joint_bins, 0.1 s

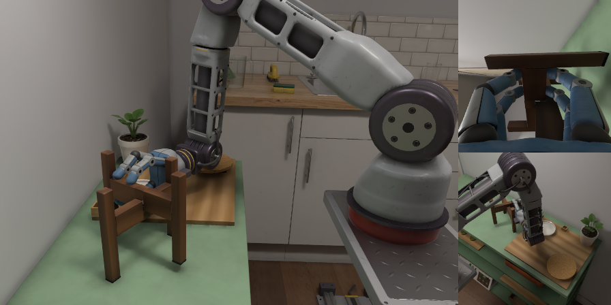R joints 32 55 119 89 90 5, 788 -20 125, 51 86 1, 0 0 -100, 33, tips 18 -25 146, 18 24 146, -18 24 146, -18 -25 146. Torso joints 408. Camera 599 613 451, 0 -93 -36, -100 -1 3

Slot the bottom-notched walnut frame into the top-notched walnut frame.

128 128 128 128 128 128 37 128 128 128 128 128 128 128 128 128 128 128 128 128
